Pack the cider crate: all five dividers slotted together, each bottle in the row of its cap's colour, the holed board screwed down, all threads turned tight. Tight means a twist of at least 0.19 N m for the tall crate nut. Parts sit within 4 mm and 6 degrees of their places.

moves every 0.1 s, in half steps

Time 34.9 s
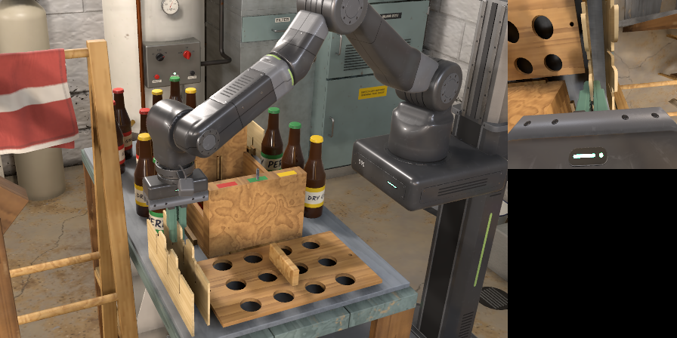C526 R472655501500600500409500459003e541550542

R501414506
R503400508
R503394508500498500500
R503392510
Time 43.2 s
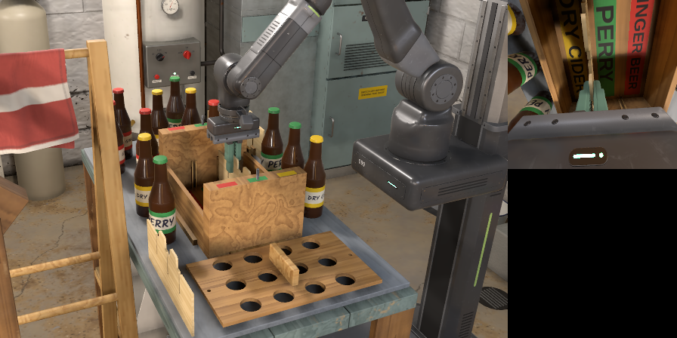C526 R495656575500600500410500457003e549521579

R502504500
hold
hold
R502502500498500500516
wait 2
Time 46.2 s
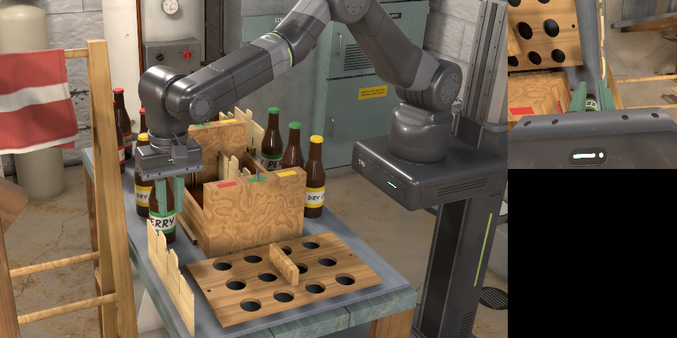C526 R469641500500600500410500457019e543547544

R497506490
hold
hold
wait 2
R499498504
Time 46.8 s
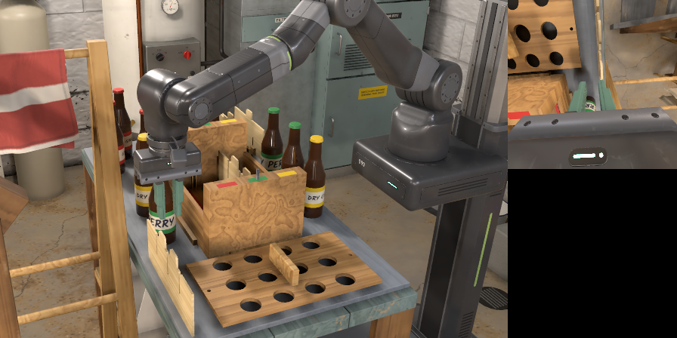C526 R469642498500600500410500457019e542548543

hold
R499498504
hold
hold
R489508495
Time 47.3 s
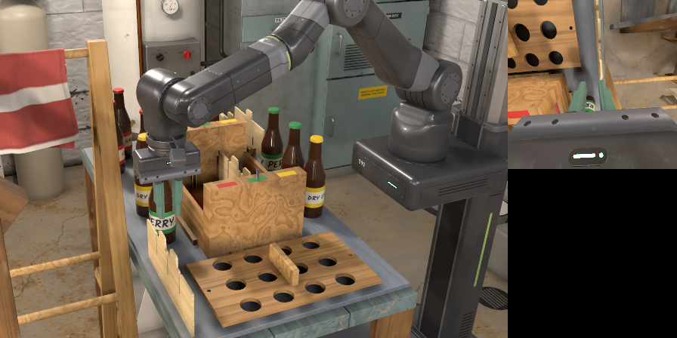C526 R468642498500600500410500457019e542548543

R479522487
R481540488
R491548493
R498550500
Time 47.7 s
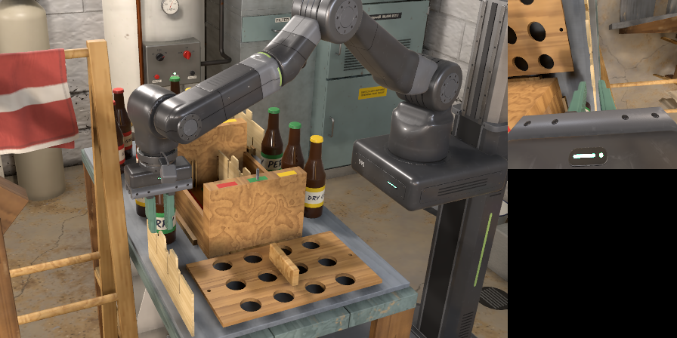C526 R465648496500600500410500457019e539556540

R500548502
R500538502
R502528502
R502514502
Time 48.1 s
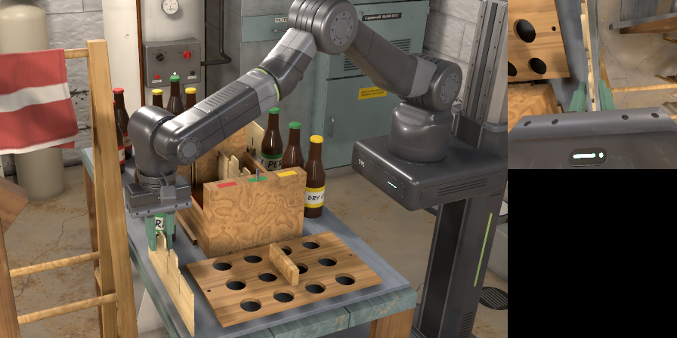C526 R464658496500600500410500457019e537560539

hold
hold
R502498502500500500481
hold
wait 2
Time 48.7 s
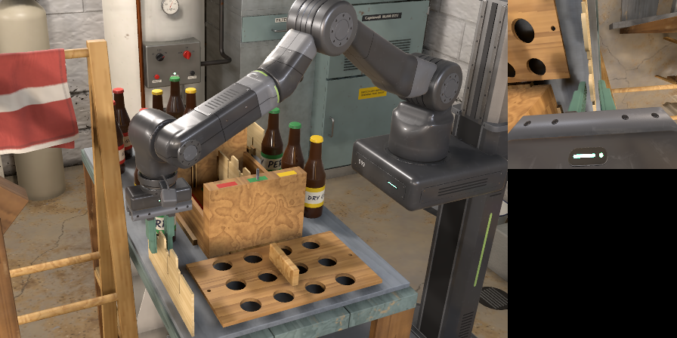C526 R465659496500600500410500457018e537561539

hold
hold
R502494502
R501478504
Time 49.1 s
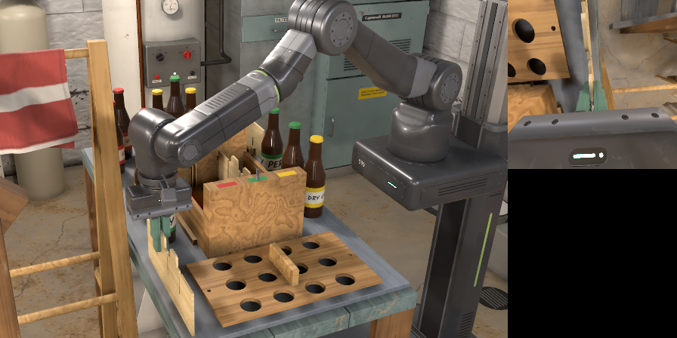C526 R465659496500600500410500457003e537560539

R501458506
R503430508
R504410513
R504398517500498500500
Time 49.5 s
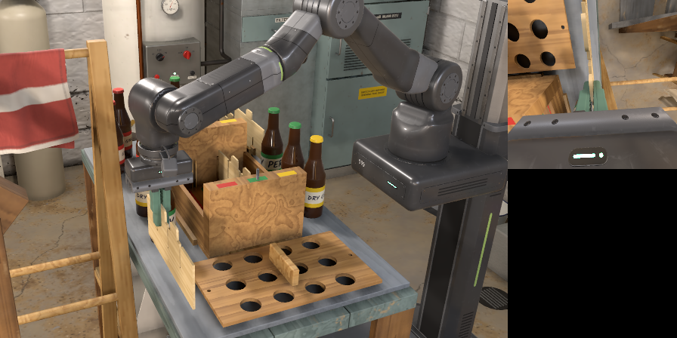C526 R465643498500600500410500457003e540553542

R503394521
R505392521500498500500
R505390523
R505392525500498500500
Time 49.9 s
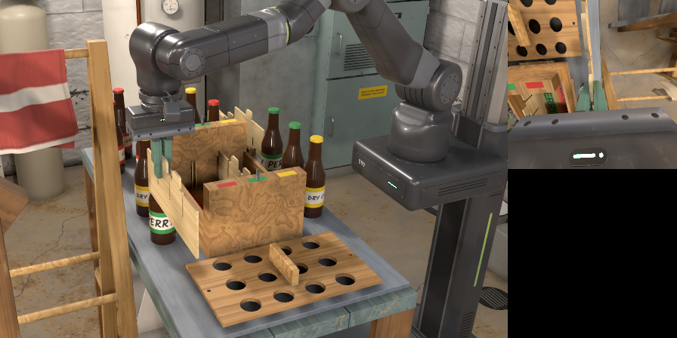C526 R466620502500600500410500456003e544543547

R506396531
R512408550500496500500
R515426572500494500500
R521454591500492498500
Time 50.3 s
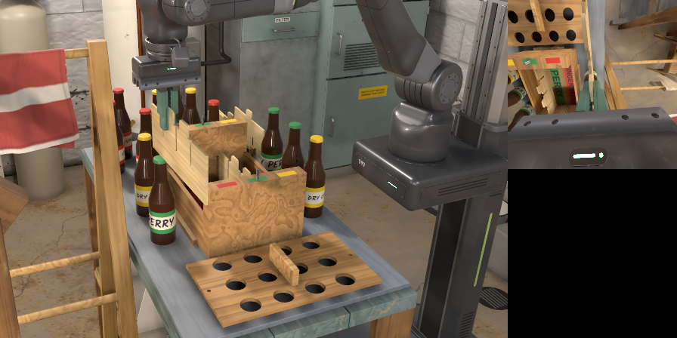C526 R468602514499600500412499453003e549532555

R521480603500492498500
R523494608500490500500
R523496608500490500500
R523498608500492500500
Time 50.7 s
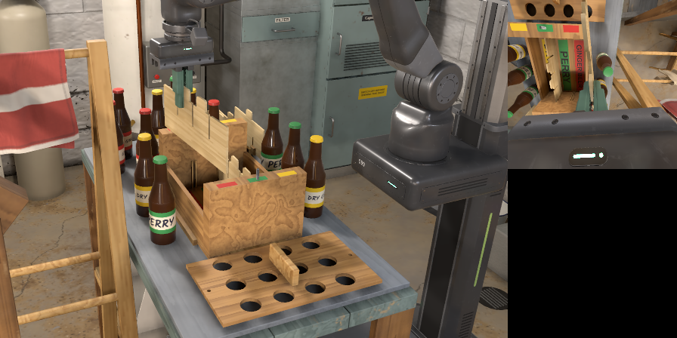C526 R473601536500600499415500447003e555521569

R523500608500492500500
R523502608502492500500
R523508604502490500500
R521532591500492500500
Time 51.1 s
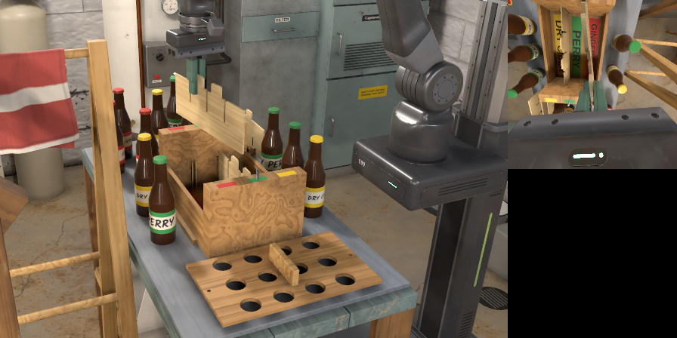C526 R477603559500600500419500441003e561514580

R517554573500494500500
R511558544
R506546519
R503526504
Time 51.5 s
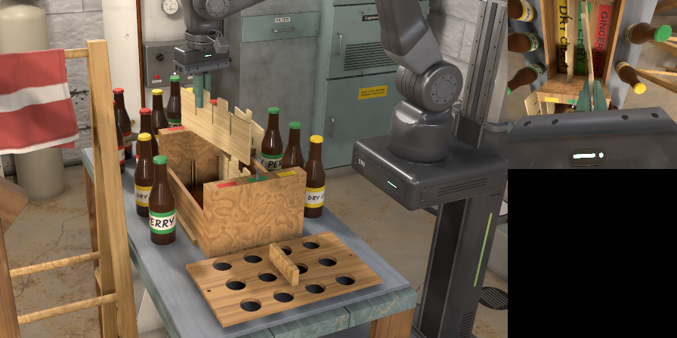C526 R478614567500600500420500440003e560513583

hold
hold
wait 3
R502498498
hold
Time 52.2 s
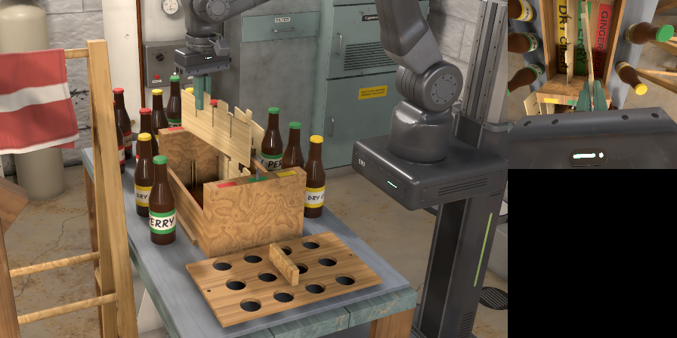C526 R479615567500600500420500440003e560514583

hold
hold
R502520500
R504542501
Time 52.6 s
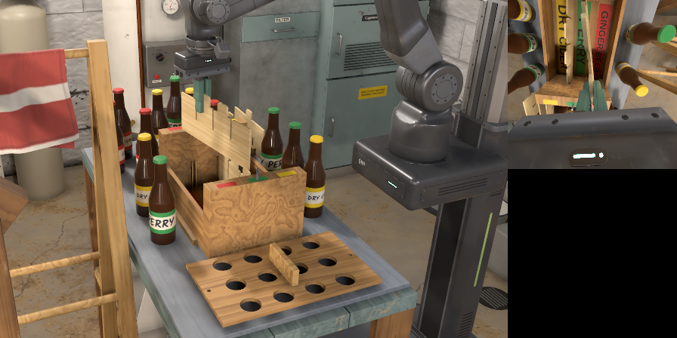C526 R479618567500600500420500440003e559514583

R506556501500510498500
R510558503500520500500
R511556505500526500500
R511550507500524500500
